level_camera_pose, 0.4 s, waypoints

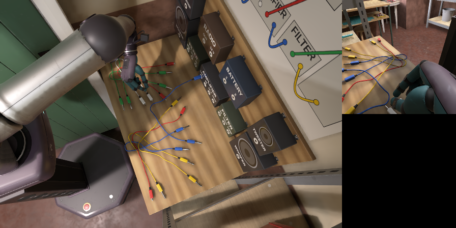R -76 796 367, 53 78 -33, -49 -4 -87, 0, tips 15 38 124, 16 54 125, 6 44 74, -10 40 66, -21 39 60. Base. Camera 892, 4 95 30, 100 -4 0
R481699342553578467451496413000t500500500i500500500m500500500r500500500l500500500 B500500500

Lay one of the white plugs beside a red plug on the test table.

R478708347552577462441500419000t500500501i499502500m500500501
